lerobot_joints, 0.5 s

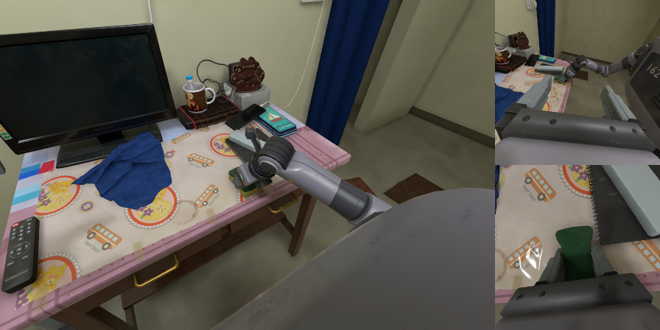R joints 21 35 -24 113 -155 84 30, 500 -263 23, 56 2 -83, 4 -100 1, 49. L joints 40 47 -20 116 120 -64 142, 397 121 302, 5 -98 -19, -100 -6 2, 94. Torso joints 300. Camera 129 -43 470, 63 -39 -67, -52 -85 0
{"right_j1.pos": 20.9, "right_j2.pos": 34.5, "right_j3.pos": -24.3, "right_j4.pos": 113.1, "right_j5.pos": -155.1, "right_j6.pos": 84.3, "right_j7.pos": 30.4, "right_grip.pos": 52, "left_j1.pos": 40.2, "left_j2.pos": 47.0, "left_j3.pos": -19.6, "left_j4.pos": 115.7, "left_j5.pos": 120.3, "left_j6.pos": -64.5, "left_j7.pos": 141.8, "left_grip.pos": 100, "t1.pos": 299.6}

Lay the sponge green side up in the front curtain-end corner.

{"right_j1.pos": 25.0, "right_j2.pos": 31.2, "right_j3.pos": -31.0, "right_j4.pos": 112.0, "right_j5.pos": -150.7, "right_j6.pos": 82.4, "right_j7.pos": 21.6, "right_grip.pos": 50, "left_j1.pos": 40.3, "left_j2.pos": 47.0, "left_j3.pos": -19.6, "left_j4.pos": 115.7, "left_j5.pos": 120.3, "left_j6.pos": -64.5, "left_j7.pos": 141.8, "left_grip.pos": 100, "t1.pos": 299.5}
